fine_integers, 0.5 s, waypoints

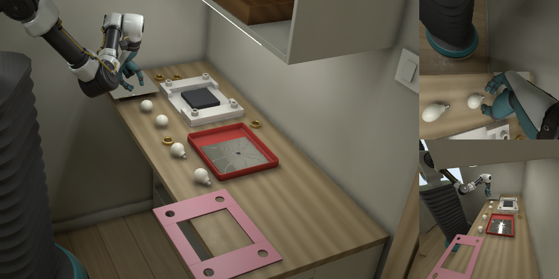R 390 -419 103, -9 -50 -86, 15 85 -50, 31, tips 15 24 124, 23 70 126, 6 70 125, -10 40 66, -21 39 60. Base. Camera -1345 -662 1033, 83 -2 -55, 2 -100 6
38970,-41859,10286,-2581,-29797,8068,3129,1468,2376,12411,2333,6990,12570,595,7021,12487,-962,4003,6634,-2126,3912,5970,0,0,0

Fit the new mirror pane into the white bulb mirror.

38911,-41930,10287,-2585,-29805,8054,3102,1456,2377,12422,2334,6972,12567,592,7073,12485,-966,4009,6667,-2146,3943,5909,-1849,2173,1227
